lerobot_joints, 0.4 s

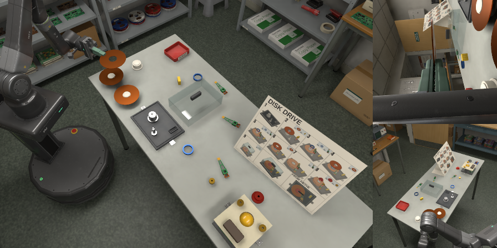R joints -87 53 118 -83 91 -99, 306 346 157, 98 -18 -1, -1 0 -100, 1. Torso joints 492. Base. Camera 1037 -447 1100, -18 50 -85, 94 35 1
{"j1.pos": -87.1, "j2.pos": 52.7, "j3.pos": 118.1, "j4.pos": -82.8, "j5.pos": 90.7, "j6.pos": -99.0, "grip.pos": 1, "t1.pos": 492.0, "forward.pos": 0.0, "left.pos": 0.0, "turn_left.pos": 0.0}

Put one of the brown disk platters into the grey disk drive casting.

{"j1.pos": -87.1, "j2.pos": 52.7, "j3.pos": 118.1, "j4.pos": -82.8, "j5.pos": 90.8, "j6.pos": -98.9, "grip.pos": 0, "t1.pos": 492.0, "forward.pos": 64.9, "left.pos": -79.1, "turn_left.pos": 7.8}
